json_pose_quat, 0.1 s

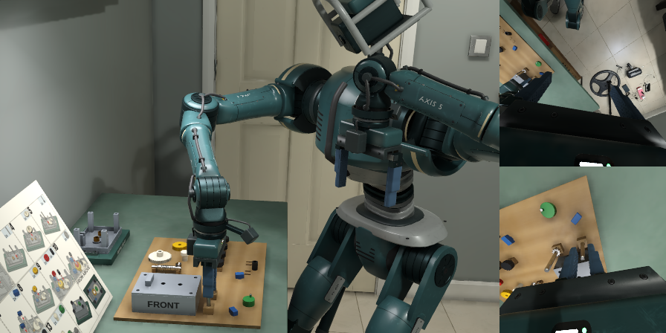R 490 20 64, 0 0 -100, 69 72 0, 19. L 308 249 314, 0 0 -100, 0 100 0, 110. Base. Camera 1094 943 671, -58 -76 -30, -80 59 3
{"right": {"position": [0.490, 0.020, 0.064], "rotation": [0.001, 0.371, 0.929, -0.002], "gripper": 0.019}, "left": {"position": [0.308, 0.249, 0.314], "rotation": [0.000, 0.000, -1.000, 0.000], "gripper": 0.110}, "base": [0.000, 0.000, 0.000]}

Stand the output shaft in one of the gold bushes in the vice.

{"right": {"gripper": 0.001}}
